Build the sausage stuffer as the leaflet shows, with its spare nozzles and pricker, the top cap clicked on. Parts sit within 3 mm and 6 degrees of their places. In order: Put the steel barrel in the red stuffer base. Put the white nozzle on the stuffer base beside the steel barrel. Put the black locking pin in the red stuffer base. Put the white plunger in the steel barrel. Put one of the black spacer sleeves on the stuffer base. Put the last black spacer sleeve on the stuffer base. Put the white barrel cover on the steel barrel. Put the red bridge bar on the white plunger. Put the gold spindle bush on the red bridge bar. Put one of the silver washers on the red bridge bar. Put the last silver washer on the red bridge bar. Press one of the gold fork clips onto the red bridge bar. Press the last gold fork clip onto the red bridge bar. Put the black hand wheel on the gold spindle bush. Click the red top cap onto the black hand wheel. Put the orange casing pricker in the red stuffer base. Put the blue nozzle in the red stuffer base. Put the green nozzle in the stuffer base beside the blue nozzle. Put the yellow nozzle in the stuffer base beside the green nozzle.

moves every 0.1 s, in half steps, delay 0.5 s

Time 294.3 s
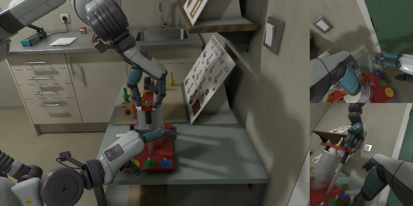C530 R490611370555567549564428526119t521486652i530630654m506630654e347579279 L487585399486599501401486502013t522464652i523417654m509445579e417504501

Lt500510500i499491499m500501507
Lt500513501i499487500m500502509
Lt499513501i499488500m500501509
Lt499512500i500489500m499499507
Li500494500
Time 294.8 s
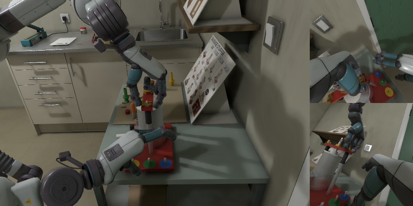C530 R490611370555567549564428526119t521486652i530630654m506630654e347579279 L487584399486599501401486502017t522467652i522414654m509445579e417504501

Lt500505500i500497500m500499503
hold
Lm500500501
hold
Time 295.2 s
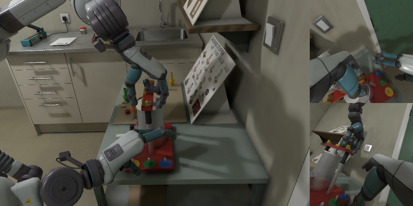C530 R490611370555567549564428526119t521486652i530630654m506630654e347579279 L487584399486599501401486502039t521482653i521400654m509446590e417504501

hold
L498500501
hold
L498500501
L498492501
L498480501
L498470501
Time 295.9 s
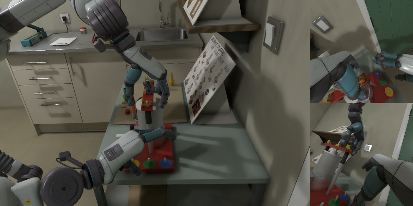C530 R490611370555567549564428526119t521486652i530630654m506630654e347579279 L487584399486599501401486502046t521487653i521397654m508445593e417504501

L499468502
L499476502
hold
hold
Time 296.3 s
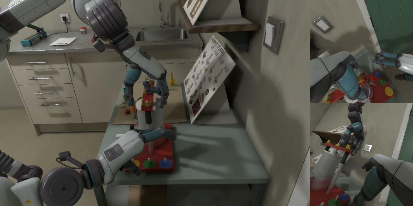C530 R490611370555567549564428526119t521486652i530630654m506630654e347579279 L487584399486599501401486502046t521487653i521397654m508445593e417503501

hold
hold
hold
L508514498e502502491
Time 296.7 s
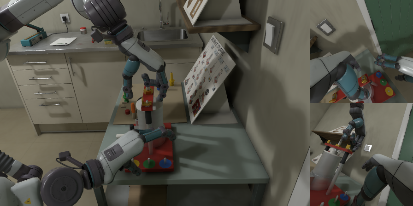C530 R490611370555567549564428526119t521486652i530630654m506630654e347579279 L486578399486599501401486502046t521487653i521397654m508445593e416502502

L516526497
L520534496
L520530496
L520520496
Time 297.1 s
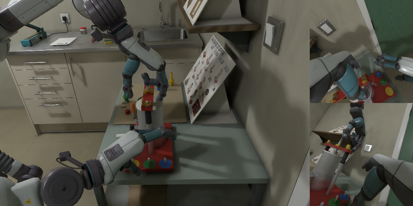C530 R490611370555567549564428526119t521486652i530630654m506630654e347579279 L486578399486599501401486502046t521487653i521397654m508445593e416502502

L518510499
L515502500
L508500500
hold
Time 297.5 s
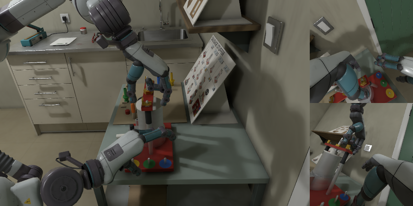C530 R490611370555567549564428526119t521486652i530630654m506630654e347579279 L490584398486599501401486502046t521487653i521397654m508445593e417505499

L502500501
L501500504
hold
hold
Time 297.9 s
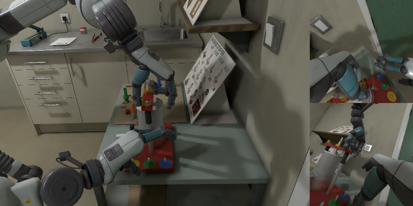C530 R490611370555567549564428526119t521486652i530630654m506630654e347579279 L493585398486599501401486503046t521488653i521397654m508445593e418507498

hold
Lt500498500
hold
hold
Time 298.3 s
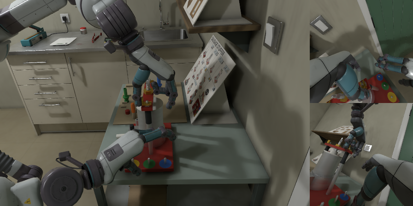C530 R490611370555567549564428526119t521486652i530630654m506630654e347579279 L493585399486599501401486502047t522488653i521397654m508445593e418507499

hold
hold
L502500501t499497500
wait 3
L491496505t499501500i500497500
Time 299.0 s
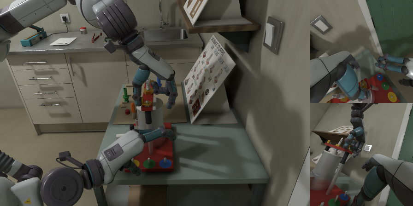C530 R490611370555567549564428526119t521486652i530630654m506630654e347579279 L493585399486599501401486502047t522488653i521397654m508445593e418507499

L483488511t499505500i500493500e492482515
L486474531501500498500t500510500i500490500e486474531
L498462555t500512500i500489500e485474546
L506460582501498498500t501513500i500489500e482476566
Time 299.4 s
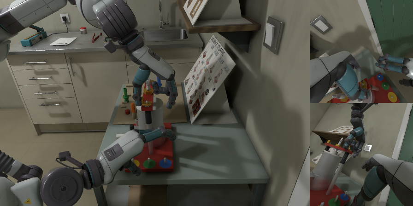C530 R490611370555567549564428526119t521486652i530630654m506630654e347579279 L493585399486599501401486502047t521488653i521397654m508445593e418507499

L509464600501496498500t500512500i500489500e477476578
L506488609t500511499i500490499e478488586
L498508611502496499500t500508499i500493499e477498590
L492530607503496497500e476504588
